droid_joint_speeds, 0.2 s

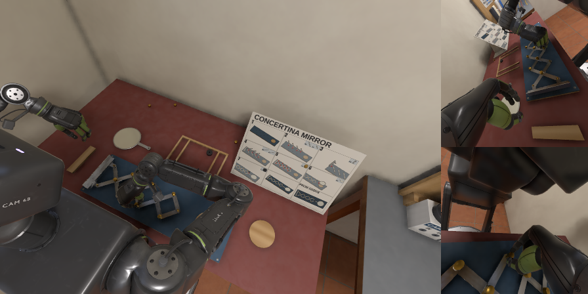R joints 59 17 -86 119 90 -72 -48, 184 53 51, -3 2 -100, -81 58 4, 4, tips 15 32 125, 16 57 126, 6 45 63, -10 42 56, -22 42 51. L joints 87 104 -89 121 121 -66 -59, 294 359 159, 1 0 -100, -35 94 -1, 22, tips 15 -29 124, 24 -65 125, 6 -66 125, -10 -40 66, -22 -39 60. Torso joints 454. Base. Camera 77 -300 838, 52 18 -84, 41 -91 6

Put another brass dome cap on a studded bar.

[-0.03, 0.01, -0.03, -0.04, -0.03, 0.02, -0.05, 1.00, 0.000, 0.000, 0.000, 0.000, 0.000, 0.000, 0.000, 0.000, 0.000, 0.000, 0.000, 0.000, 0.000, 0.000, 0.000, 0.00, 0.00, 0.00, 0.00, 0.00, 0.00, 0.00, 0.78, 0.000, 0.000, 0.000, 0.000, 0.000, 0.000, 0.000, 0.000, 0.000, 0.000, 0.000, 0.000, 0.000, 0.000, 0.000, 0.000, 0.000, 0.000, 0.00]
